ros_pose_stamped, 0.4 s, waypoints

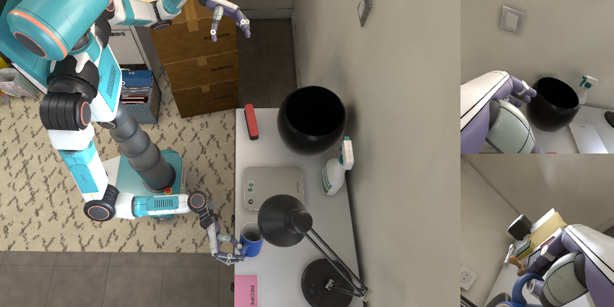R 490 -512 106, 93 -35 -14, -35 -94 0, 3, tips 12 38 121, 21 55 121, 7 59 124, -13 56 120, -28 56 107. L 462 158 359, 13 -83 -55, -98 -19 4, 93, tips 15 10 122, 21 -103 119, 4 -105 123, -13 -106 119, -28 -101 98. Camera 507 -636 1168, -5 41 -91, 100 1 -5
right_pose: {position: {x: 0.4896, y: -0.5123, z: 0.1060}, orientation: {x: 0.743, y: -0.134, z: 0.645, w: 0.119}}
right_gripper: {position: 0.0032}
right_thumb: {thumb_x: 0.0119, thumb_y: 0.0384, thumb_z: 0.1211}
right_index: {index_x: 0.0213, index_y: 0.0546, index_z: 0.1209}
right_middle: {middle_x: 0.0069, middle_y: 0.0586, middle_z: 0.1238}
right_ring: {ring_x: -0.0130, ring_y: 0.0564, ring_z: 0.1202}
right_little: {little_x: -0.0280, little_y: 0.0556, little_z: 0.1069}
left_pose: {position: {x: 0.4617, y: 0.1580, z: 0.3594}, orientation: {x: 0.685, y: -0.553, z: 0.353, w: 0.318}}
left_gripper: {position: 0.0931}
left_thumb: {thumb_x: 0.0150, thumb_y: 0.0097, thumb_z: 0.1220}
left_index: {index_x: 0.0213, index_y: -0.1034, index_z: 0.1191}
left_middle: {middle_x: 0.0040, middle_y: -0.1049, middle_z: 0.1229}
left_ring: {ring_x: -0.0126, ring_y: -0.1056, ring_z: 0.1194}
left_little: {little_x: -0.0284, little_y: -0.1015, little_z: 0.0984}

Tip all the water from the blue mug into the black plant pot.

right_pose: {position: {x: 0.4890, y: -0.5091, z: 0.1148}, orientation: {x: 0.742, y: -0.138, z: 0.646, w: 0.115}}
right_gripper: {position: 0.0000}
right_thumb: {thumb_x: 0.0223, thumb_y: 0.0673, thumb_z: 0.1057}
right_index: {index_x: 0.0202, index_y: 0.0474, index_z: 0.1185}
right_middle: {middle_x: 0.0045, middle_y: 0.0426, middle_z: 0.1160}
right_ring: {ring_x: -0.0119, ring_y: 0.0513, ring_z: 0.1182}
right_little: {little_x: -0.0278, little_y: 0.0548, little_z: 0.1068}
left_pose: {position: {x: 0.4614, y: 0.1582, z: 0.3595}, orientation: {x: 0.684, y: -0.553, z: 0.354, w: 0.317}}
